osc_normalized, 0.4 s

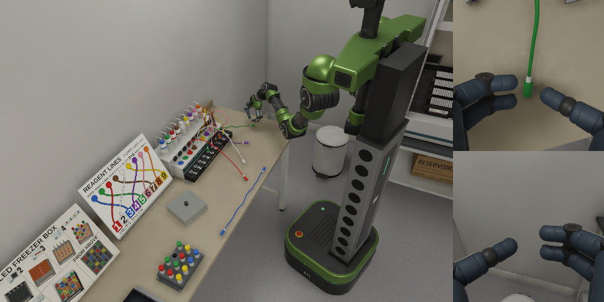R 329 -639 930, 53 -84 -6, -84 -54 8, 22, tips 0 -20 130, 12 19 131, -12 19 131. L 635 18 858, 3 35 -94, 100 -9 -1, 22, tips 0 21 129, 12 -19 130, -12 -19 131. Base. Camera -507 1256 2121, 56 -49 -67, -71 -70 -7

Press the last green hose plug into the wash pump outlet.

[0.000, 0.000, 0.000, 0.000, 0.000, 0.000, 0.65, 0.000, 0.000, 0.000, 0.000, 0.000, 0.000, 0.000, 0.000, 0.000, 0.002, 0.003, -0.046, 0.002, 0.001, 0.014, 0.64, 0.000, 0.000, 0.000, 0.000, 0.000, 0.000, 0.000, 0.000, 0.000, 0.000, 0.000, 0.000]
